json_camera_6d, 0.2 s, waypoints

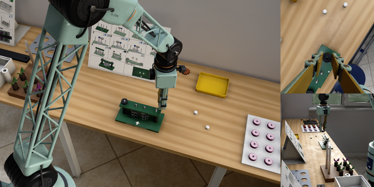R 98 39 1413, 0 63 77, 5 77 -63, 28. Base. Camera 1265, 1 -64 -77
{"arm": {"position": [0.098, 0.039, 1.413], "rotation": [0.999, -0.038, 0.034, 0.051, 0.773, -0.632], "gripper": 0.028}, "base": [0.000, 0.000, 0.000]}

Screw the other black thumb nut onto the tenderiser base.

{"arm": {"position": [0.081, 0.045, 1.408], "rotation": [0.946, -0.244, 0.213, 0.324, 0.731, -0.600], "gripper": 0.018}, "base": [0.000, 0.000, 0.000]}
